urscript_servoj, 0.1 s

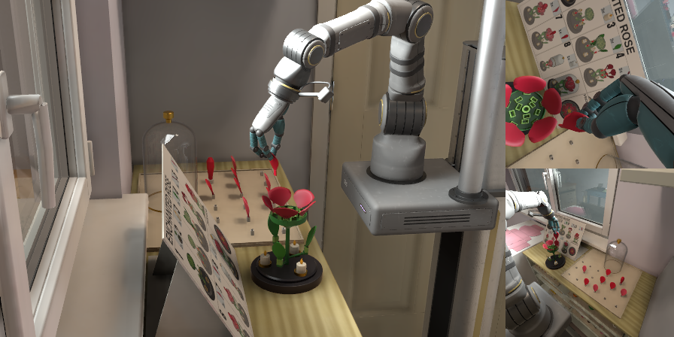R joints -78 17 -46 90 0 56 8, 428 265 265, -15 -25 -96, 89 39 -24, 0, tips 12 34 104, 17 43 105, 4 45 105. Torso joints 587. Base. Camera 626 1455 711, -13 -92 -37, -99 13 1
servoj([-1.3592, 0.2931, -0.7983, 1.5696, -0.0046, 0.9844, 0.1358])
rq_move(255)
set_thumb([0.012, 0.034, 0.104])
set_index([0.017, 0.043, 0.105])
set_middle([0.004, 0.045, 0.105])
set_torso([0.587])
set_base([0.000, 0.000, 0.0000])

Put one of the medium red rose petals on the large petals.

servoj([-1.3519, 0.3792, -0.7255, 1.5180, 0.0478, 0.9239, 0.1119])
rq_move(253)
set_thumb([0.014, 0.043, 0.101])
set_index([0.017, 0.036, 0.103])
set_middle([0.003, 0.042, 0.103])
set_base([0.000, 0.000, -0.0003])
